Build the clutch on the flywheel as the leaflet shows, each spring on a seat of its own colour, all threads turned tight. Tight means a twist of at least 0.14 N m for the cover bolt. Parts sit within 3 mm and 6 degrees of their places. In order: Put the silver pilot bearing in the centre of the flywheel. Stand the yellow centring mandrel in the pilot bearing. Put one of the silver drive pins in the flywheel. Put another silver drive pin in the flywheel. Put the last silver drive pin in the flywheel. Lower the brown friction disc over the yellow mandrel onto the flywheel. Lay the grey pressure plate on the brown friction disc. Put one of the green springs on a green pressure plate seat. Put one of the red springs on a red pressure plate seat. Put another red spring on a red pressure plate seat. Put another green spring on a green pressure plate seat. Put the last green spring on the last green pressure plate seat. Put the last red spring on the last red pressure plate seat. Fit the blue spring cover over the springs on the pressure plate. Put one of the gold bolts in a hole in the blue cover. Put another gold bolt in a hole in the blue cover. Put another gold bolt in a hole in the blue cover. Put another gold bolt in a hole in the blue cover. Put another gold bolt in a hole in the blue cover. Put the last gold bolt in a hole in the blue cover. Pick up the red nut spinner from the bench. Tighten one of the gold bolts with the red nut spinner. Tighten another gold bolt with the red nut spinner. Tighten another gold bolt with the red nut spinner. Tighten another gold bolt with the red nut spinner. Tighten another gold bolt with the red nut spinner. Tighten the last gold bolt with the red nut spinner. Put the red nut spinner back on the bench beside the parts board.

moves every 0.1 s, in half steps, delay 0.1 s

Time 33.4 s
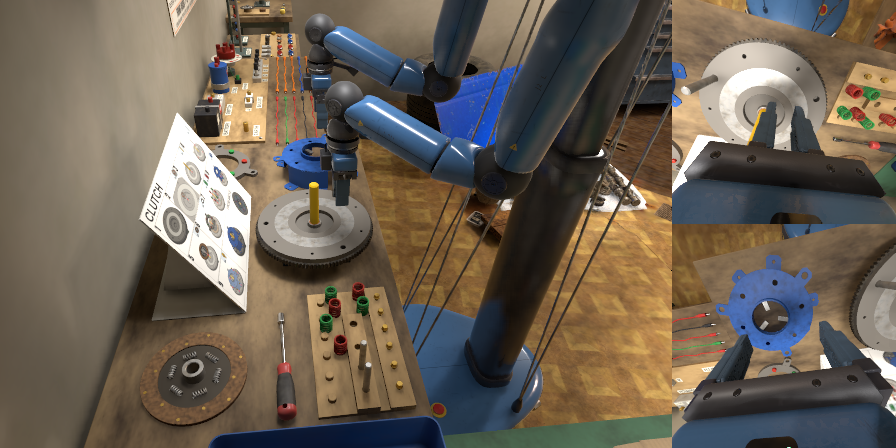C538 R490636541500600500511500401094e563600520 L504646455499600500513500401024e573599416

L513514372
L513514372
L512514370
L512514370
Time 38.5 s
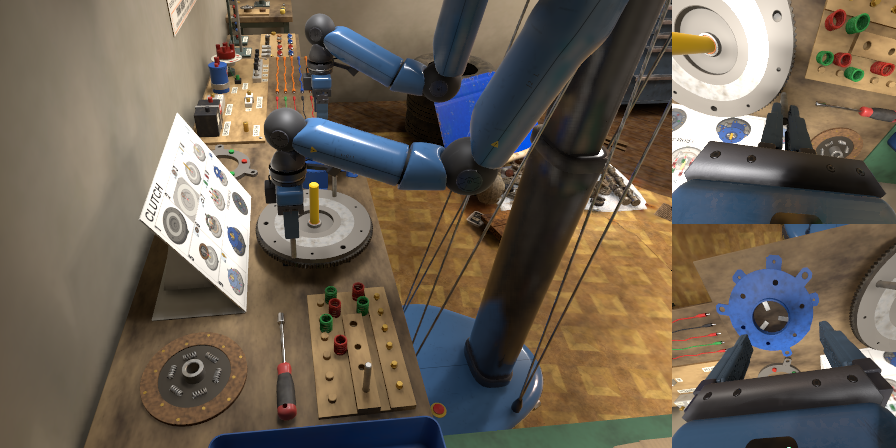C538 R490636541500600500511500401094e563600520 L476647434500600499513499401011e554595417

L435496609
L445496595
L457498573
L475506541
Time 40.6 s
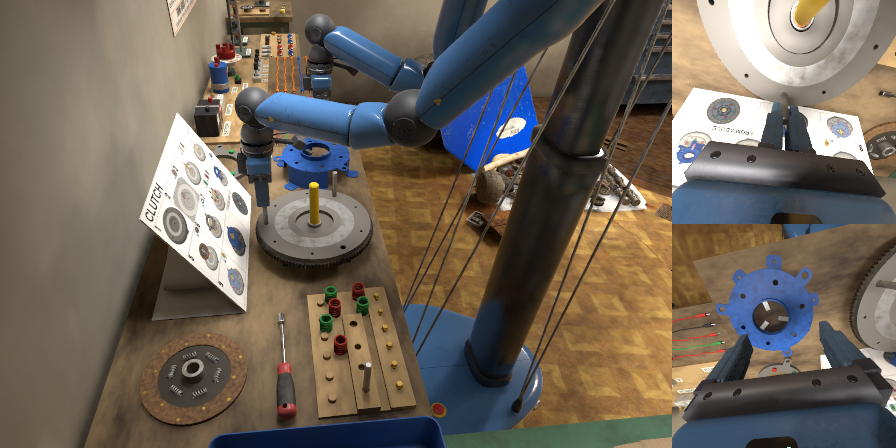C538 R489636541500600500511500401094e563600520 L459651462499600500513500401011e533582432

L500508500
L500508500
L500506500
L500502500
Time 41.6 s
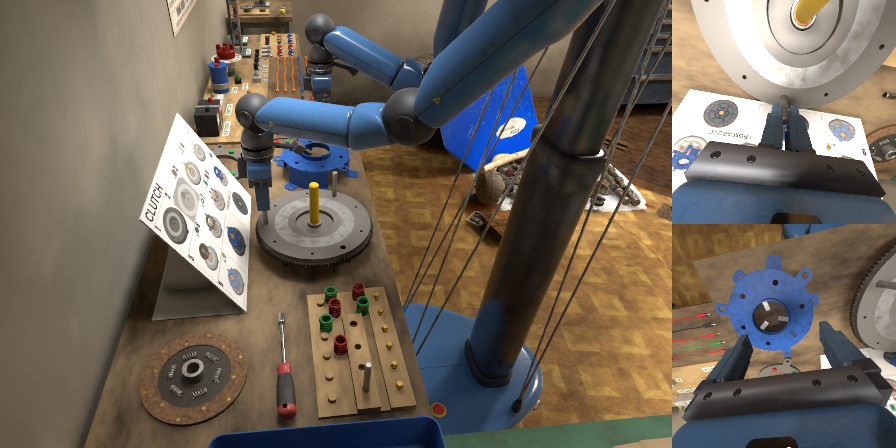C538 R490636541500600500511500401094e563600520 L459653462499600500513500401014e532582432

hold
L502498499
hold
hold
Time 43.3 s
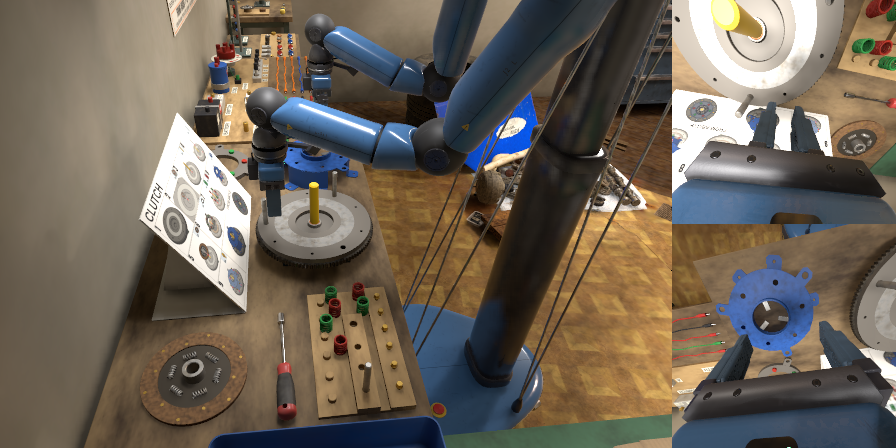C538 R489636541500600500511500401094e563600520 L469644443499600500513500401024e547592421

L560514391
L560514391
L558514391
L558514391
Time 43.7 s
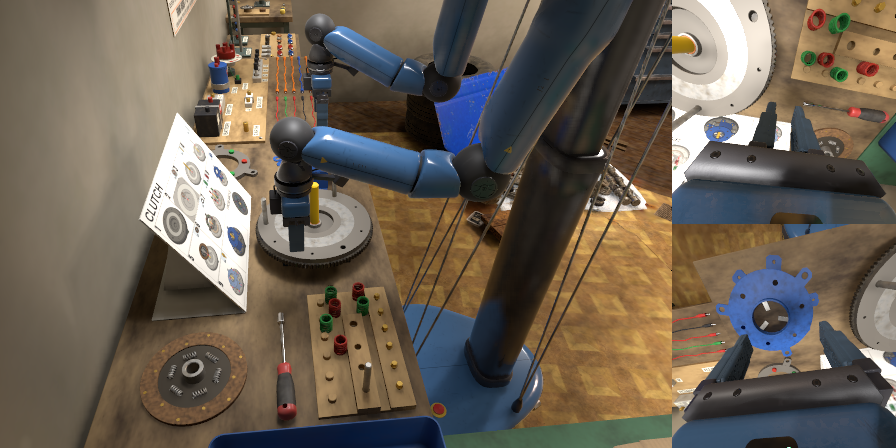C538 R490636541500600500511500401094e563600520 L483647419499600500513500401024e563598413

L560514391
L560514391
L558514390
L558514390
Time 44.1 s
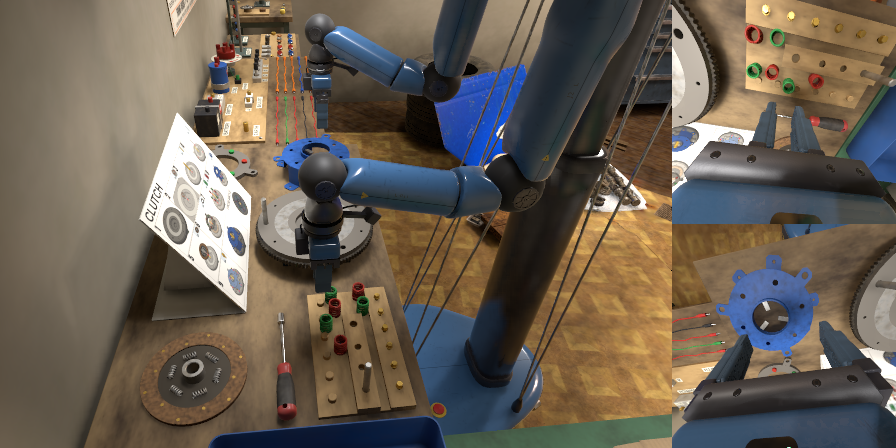C538 R490636541500600500511500401094e563600520 L496650395499600500513500401024e575600409

L560514391499500498500
L556514392
L549514407
L538512429
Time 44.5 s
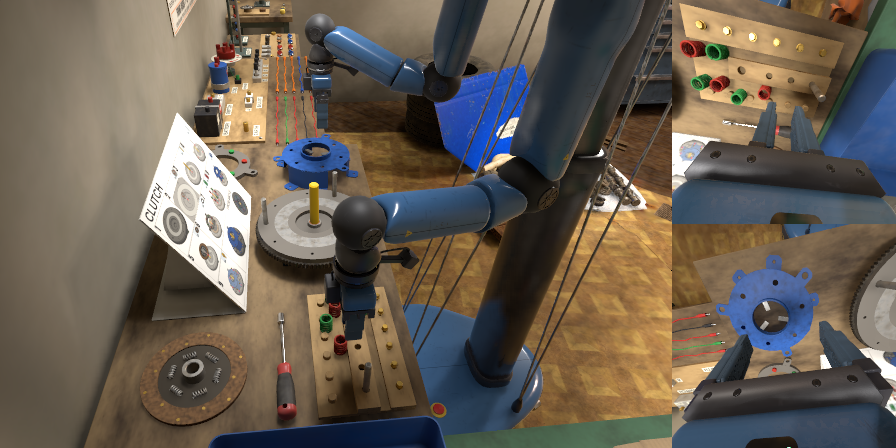C538 R490636541500600500511500401094e563600520 L510653372499600501513501401024e580600409

L521514458
L506514483
L501508496
hold
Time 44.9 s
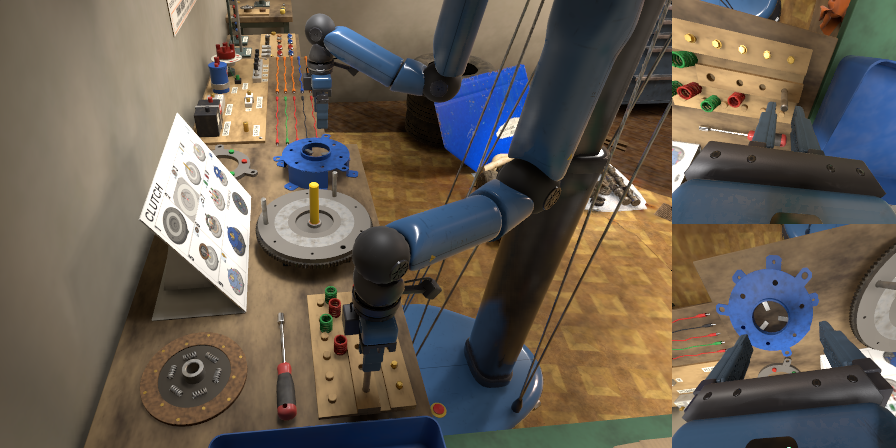C538 R490636541500600500511500401094e563600520 L515656361500600500513501401024e580600409

hold
hold
hold
L500512500
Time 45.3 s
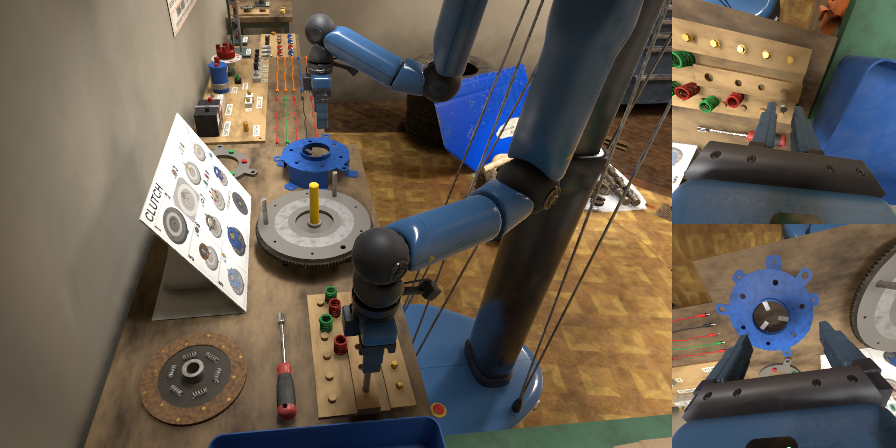C538 R490636541500600500511500401094e563600520 L515656361500600500513500401024e580600409

L498522501
L498526501
L500526500
L500526500
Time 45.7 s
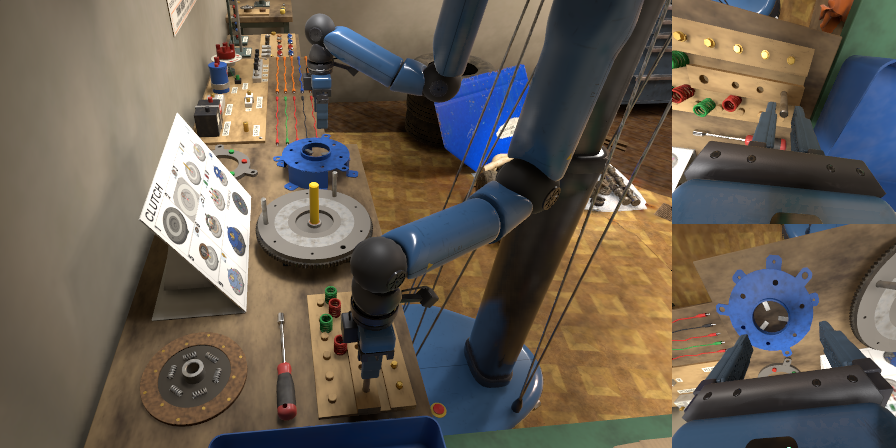C538 R490636541500600500511500401094e563600520 L515661361500600500513500401024e579600408

L500522500
L500512500
hold
L500500500
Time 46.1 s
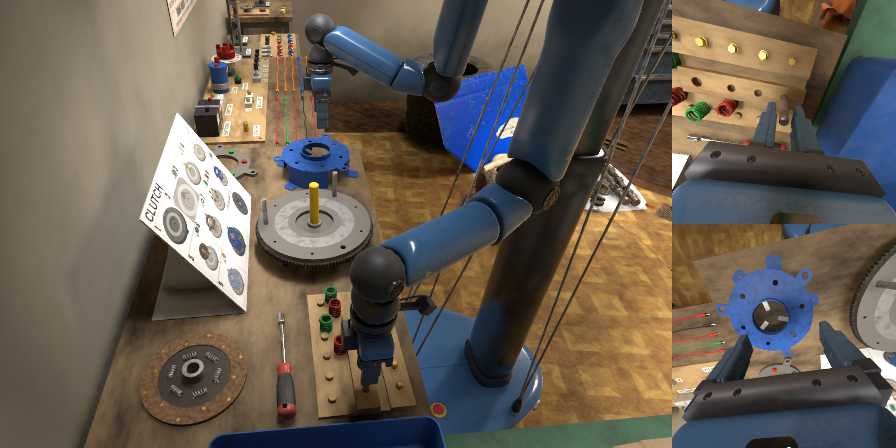C538 R490636541500600500511500401094e563600520 L515665361500600500513500401024e579600408

L500500500500500500476
hold
hold
hold
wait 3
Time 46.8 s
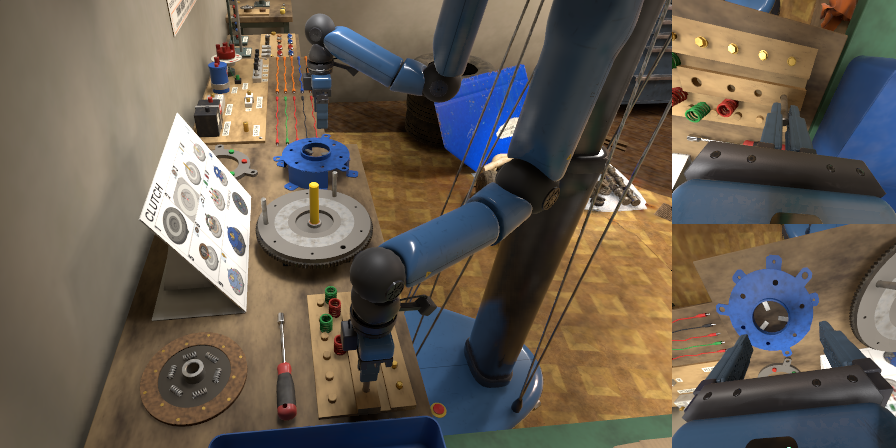C538 R490636541500600500511500401094e563600520 L515665361500600500513500401011e579600408

hold
L500486500
L500474500
L500468500
L500468506
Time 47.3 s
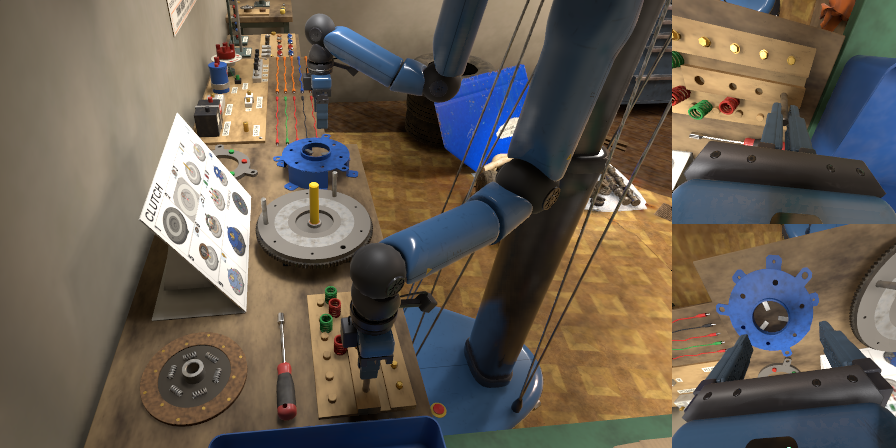C538 R490636541500600500511500401094e563600520 L515662361500600500513500401011e579600408

L497474533
L494484564
L489486591
L487482609
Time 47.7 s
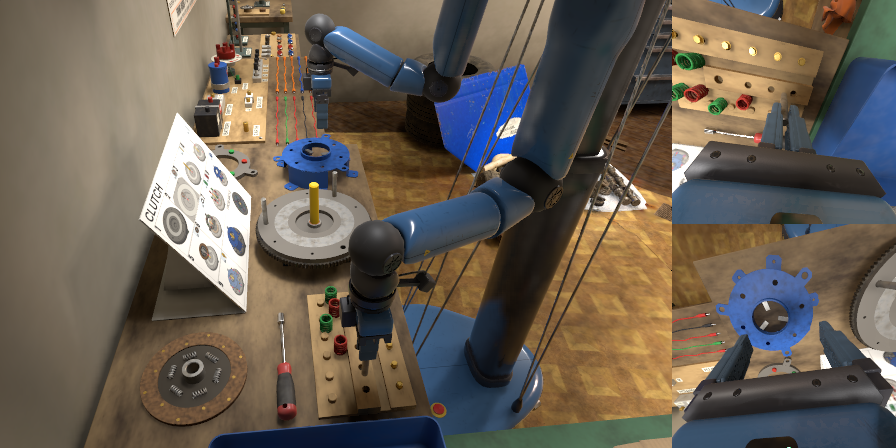C538 R490636541500600500511500401094e563600520 L514657366500600500513500401011e582600410

L487482616
L488482617
L488482617
L487482616
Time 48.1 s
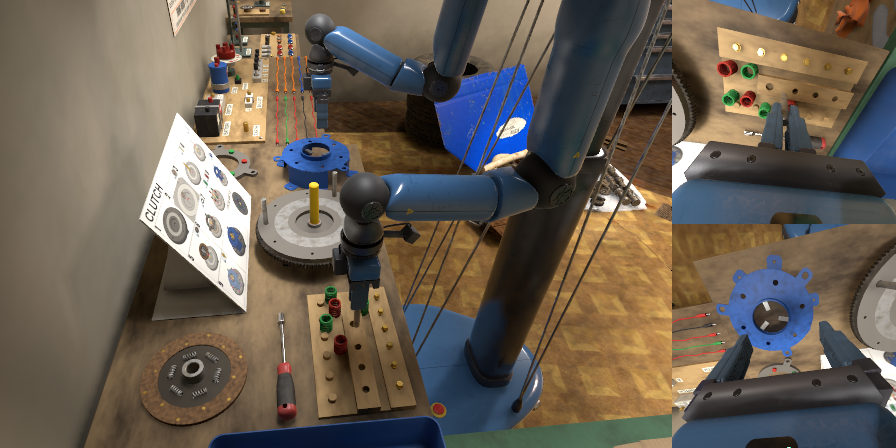C538 R490636541500600500511500401094e563600520 L511653393500600499513499401011e588600412

L487482616
L488482617
L486482618
L486484614
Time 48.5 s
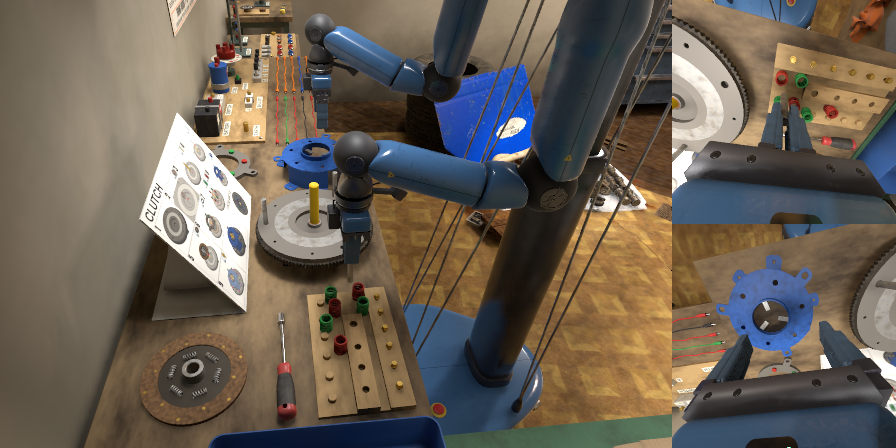C538 R490636541500600500511500401094e563600520 L508649419500600499513499401011e587600410

L488486596
L491490574
L494500543
L497510516
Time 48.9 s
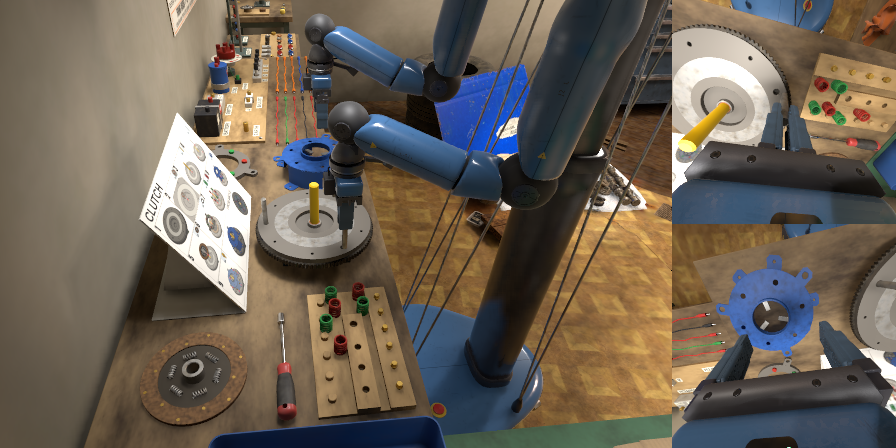C538 R489636541500600500511500401094e563600520 L505646440500600499513500401011e579600412

hold
hold
hold
hold
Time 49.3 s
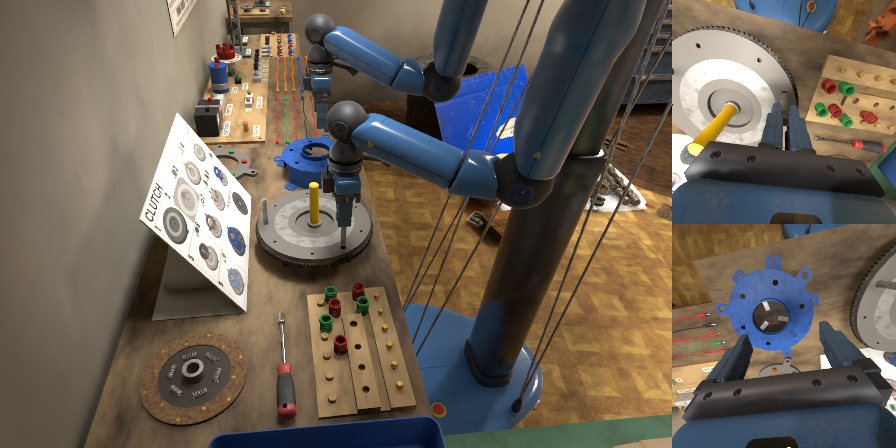C538 R490636541500600500511500401094e563600520 L505648442500600500514500401011e579600412

L500500500
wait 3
L500502500
L500506500499500503500
L500508500
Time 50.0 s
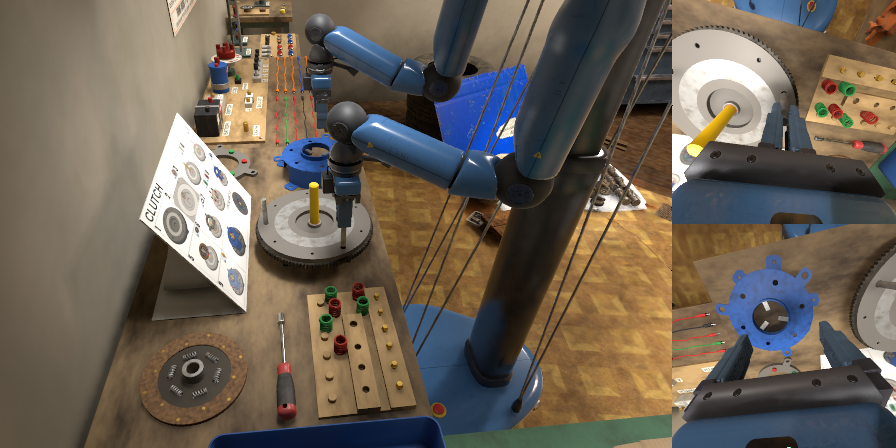C538 R490636541500600500511500401094e563600520 L505648442500600500513500401011e579600412

L502508499
L502510499
L500510500
L500510500
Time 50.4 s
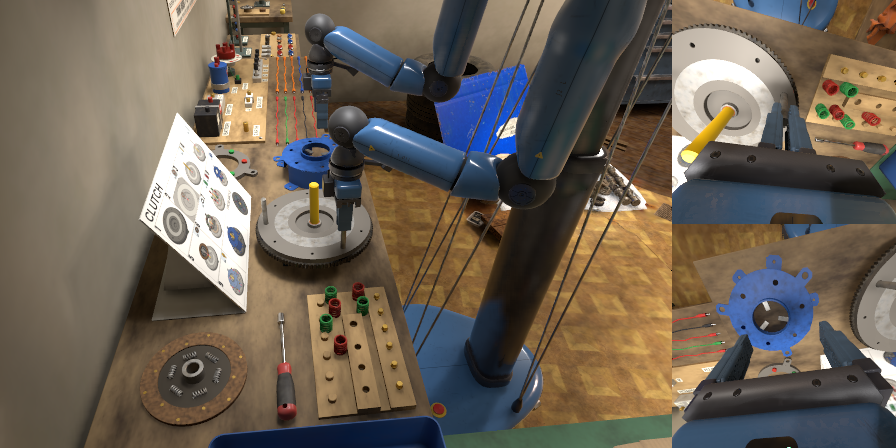C538 R490636541500600500511500401094e563600520 L505651442499600500513500401011e580600412

L500508500
L500510500
L500510500
L500506500
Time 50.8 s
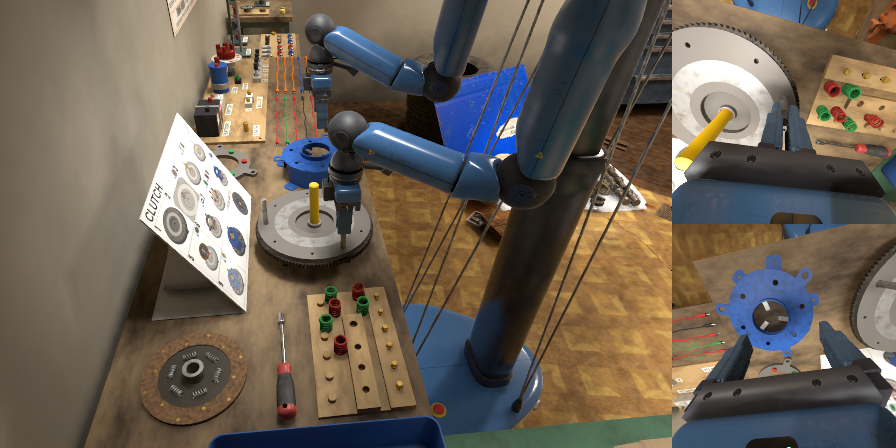C538 R490636541500600500511500401094e563600520 L505653442499600500513500401011e580600412

L500502500
hold
hold
L500502500500500500513
L500500500
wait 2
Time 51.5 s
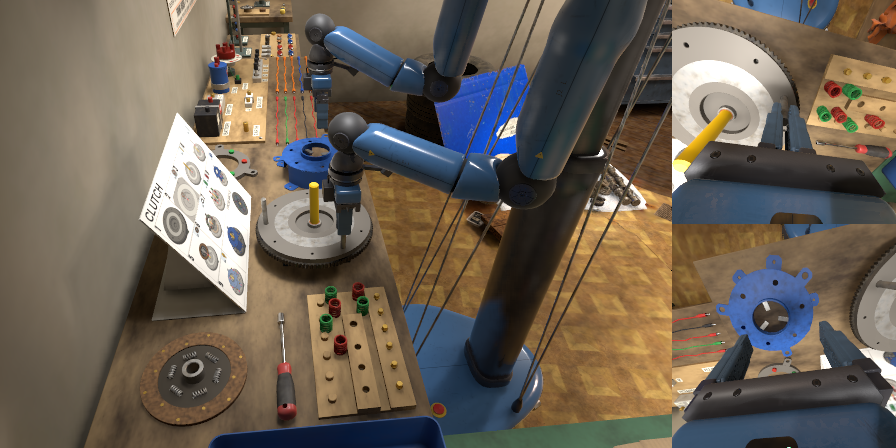C538 R490636541500600500511500401094e563600520 L505653442499600499513500401011e580600412

hold
hold
hold
hold
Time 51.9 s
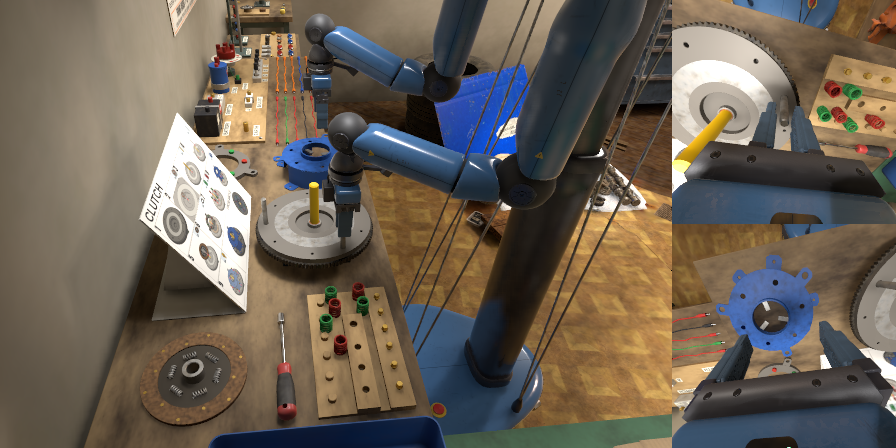C538 R490636541500600500511500401094e563600520 L505654442499600500513500401024e580600412

R498478501503500509500 L500486500
R494456502506500521500 L500472500
R492436503510500533500 L499462498
R492424503512500538500 L495462491500500500525
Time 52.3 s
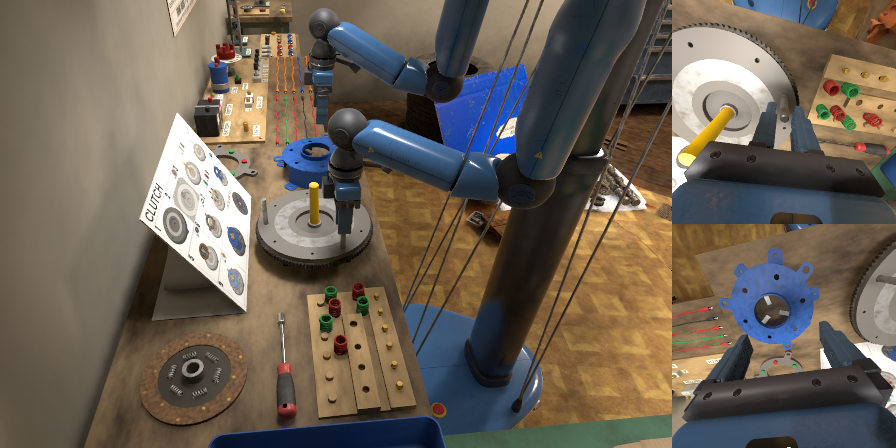C538 R489631541492600502511503401094e566600520 L505651442499600500513500401024e579600412

R494432502510500533500 L475468471
R494452502506500523500 L449478448
R494476502502500512500 L427484429
R496494499501500504500 L416486416
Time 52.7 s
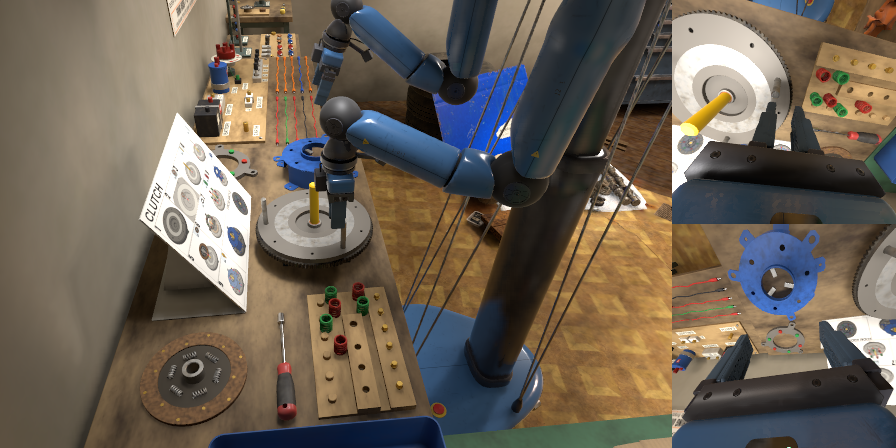C538 R488617542469595509509512401094e573600518 L499644435499600500513500401024e575600413

L411486409
L411486409
L413484408500500500500
L416484409
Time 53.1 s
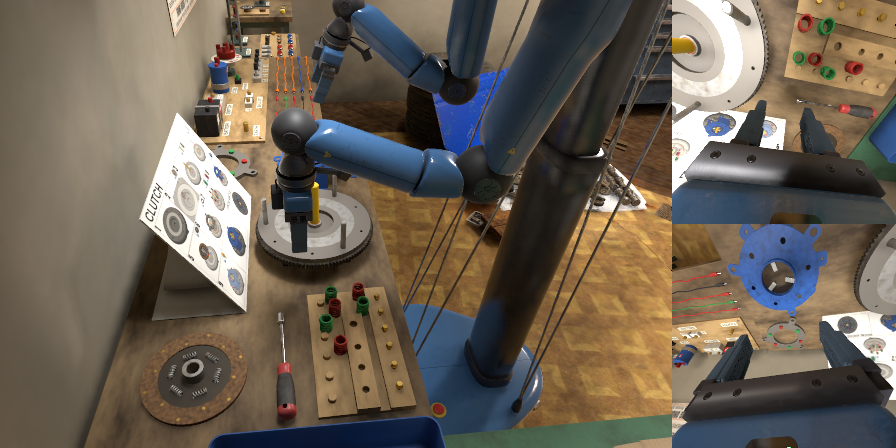C538 R487616542467594510509513401094e574600517 L483641418499600500513500401049e559597412

L414484410
L411484409
L412486411
L412486411
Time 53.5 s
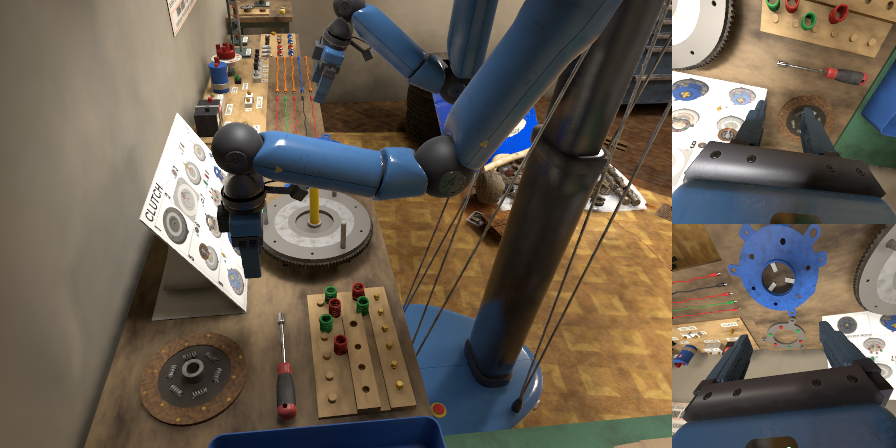C538 R487616542467594509509513401094e574600517 L462637395500600501513501401049e540589405

L413484413
L419484417498500501500
L436488436
L456490456500500500500
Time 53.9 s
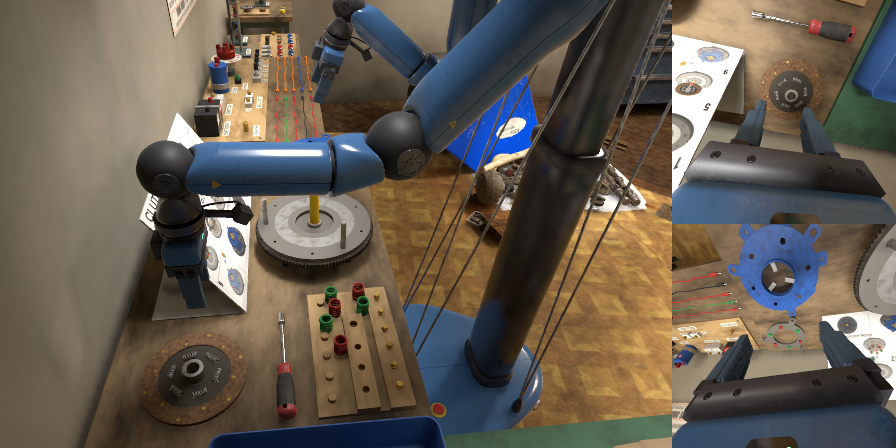C538 R487616542467594510509513401094e574600517 L445635378500600500513500401049e521574395

L477494478
hold
hold
hold
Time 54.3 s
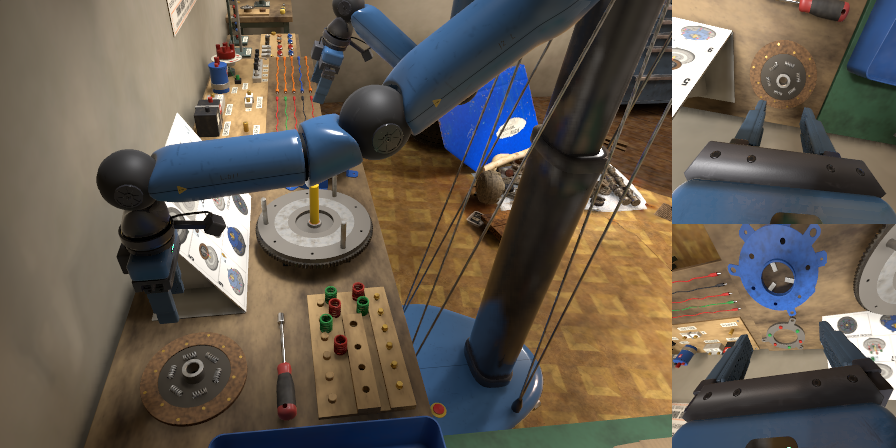C538 R487616542467594510509513401094e574600517 L437633370500600501514500401049e513564391

hold
hold
R500502500 L500504500
R500512500e500512500 L500512500e503514501
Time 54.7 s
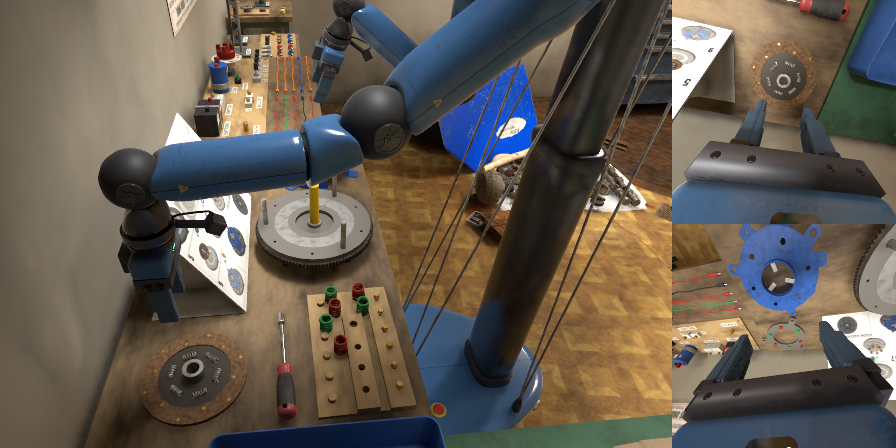C538 R487616542467594510509513401094e574600517 L437633370500600500513500401049e514565391

R501524502e498526501 L500522500e503528501
R500534500e498538501 L501534502e501540502
R500544500e502542499 L500544500e500542500
R500554500e506542498 L500554500e498542501
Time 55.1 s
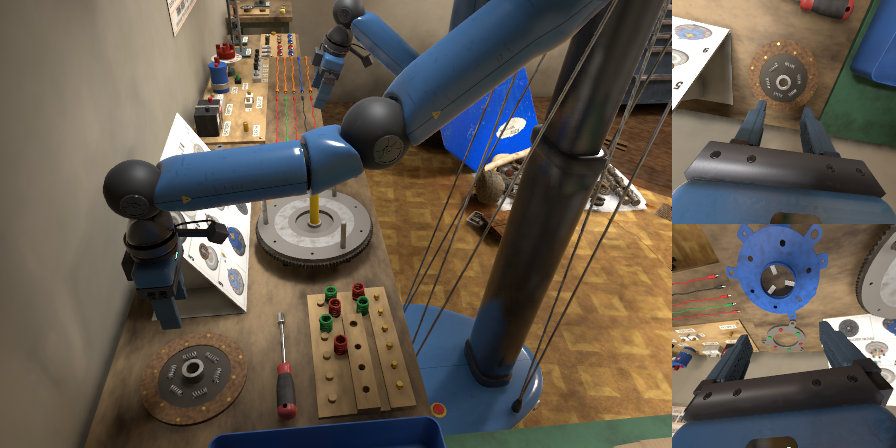C538 R487621542467594509509513401094e574605517 L437638370500600500513500401049e514570391

R500552500e506542498 L500552500e498540501
R500542500e502540499 L500544500e500540500
R500536500e498540501 L500536500e500542500
R500540500e500540500 L500538500e500542500
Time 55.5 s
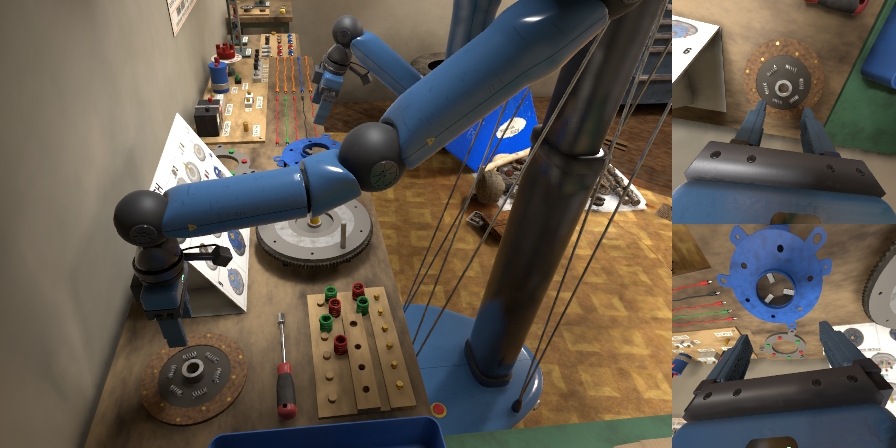C538 R487632542467594510509513401094e575614517 L437650370500600500513500401049e513579391

R500542500e500540500 L500542500e500542500
R500540500e500540500 L500540500e500542500
R500538500e500540500 L500538500e501542502
R500536500e498540501 L500538500e501542502
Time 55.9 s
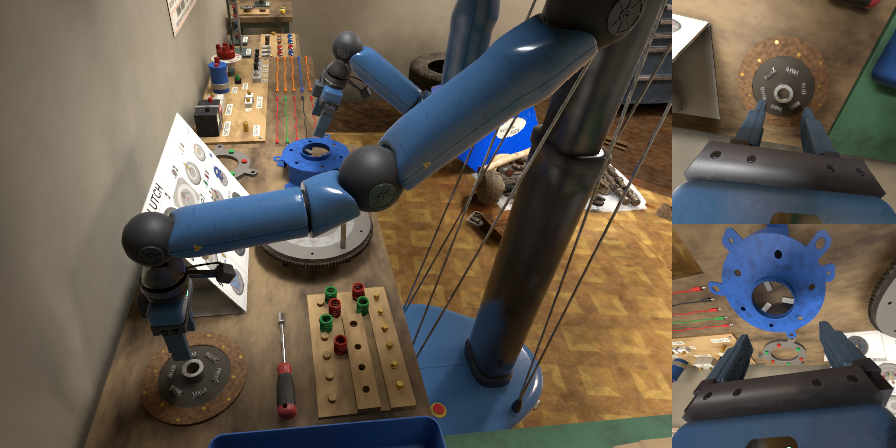C538 R487642542467594510509513401094e575623517 L437659370500600500513500401049e513588391

R502540499e500540500 L500540500e500542500
R502540499e500542500 L500540500e500542500
R500540500e500542500 L500540500e500544500
R500534500e496542501 L500534500e503544501
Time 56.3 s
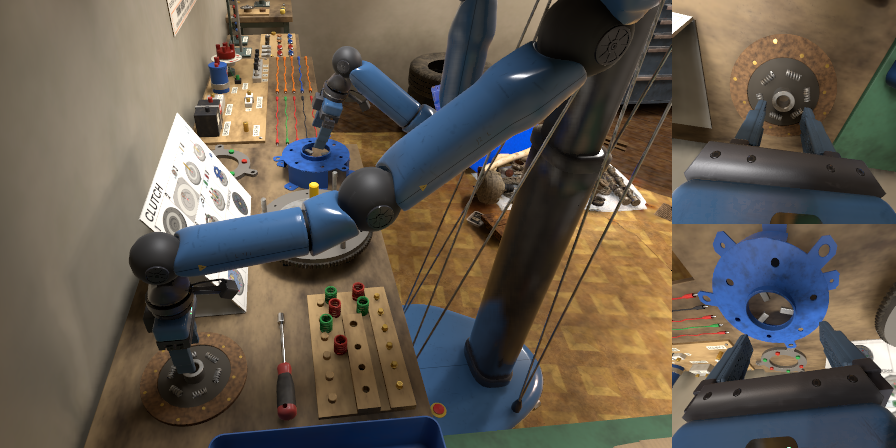C538 R487650542467594510509513401094e575633517 L437668370500600500513500401049e513597391

R500524500e492538503 L500524500e503542501
R501512502 L502512499
hold
L500498500
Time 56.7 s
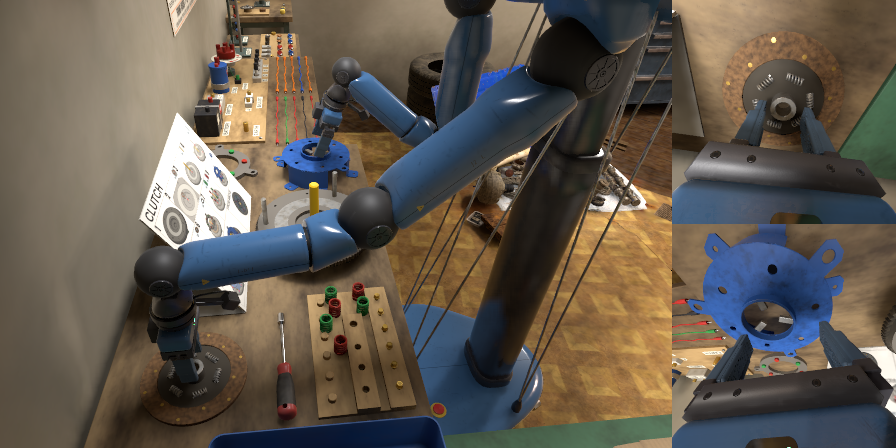C538 R487656542467594510509513401094e573640517 L437673370500600500513500401049e514605391

hold
hold
hold
L501502502
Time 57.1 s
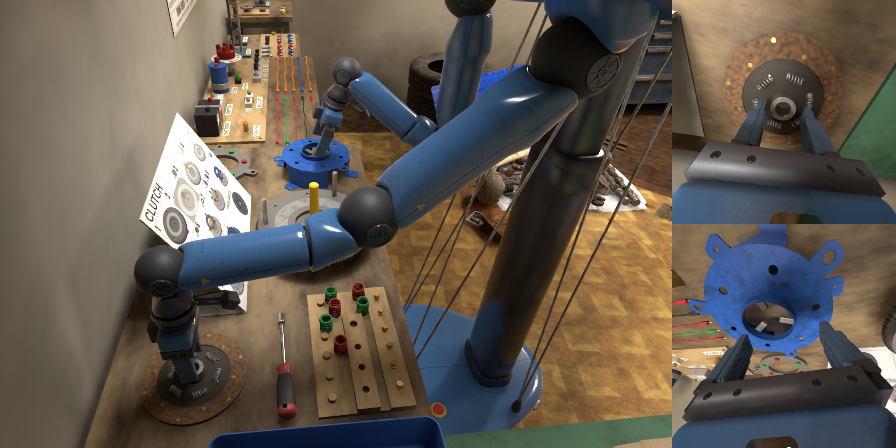C538 R487656542467594510509513401094e574640517 L437673370500600500513500401049e514605391

hold
hold
hold
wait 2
L498516501
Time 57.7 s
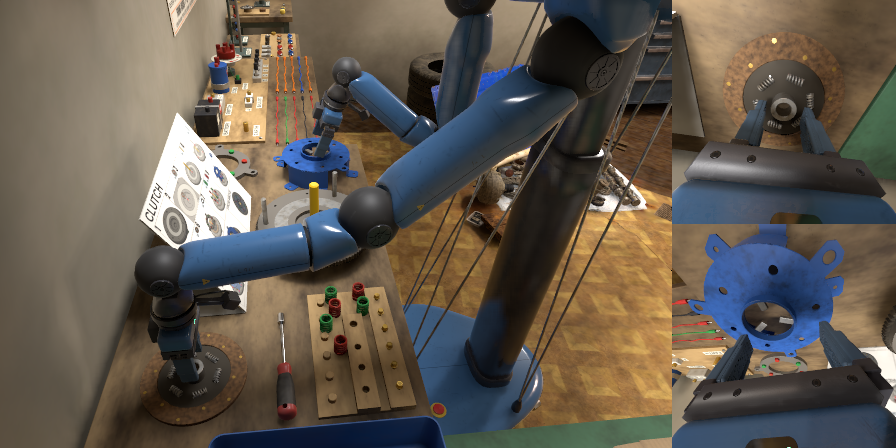C538 R487656542467594510509513401094e574640517 L437673370500600500513500401049e514605391

L498530501498500501478
L500524500
L500508500500500500500
hold
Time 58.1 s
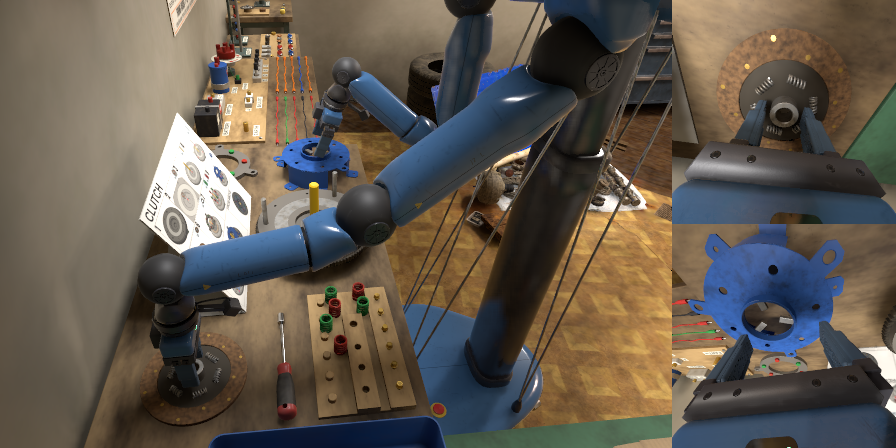C538 R487656542467594510509513401094e574640517 L437678370500600499513500401049e513604391

hold
hold
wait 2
R500496500 L502496499
R500488500e500488500 L502488499e502490499
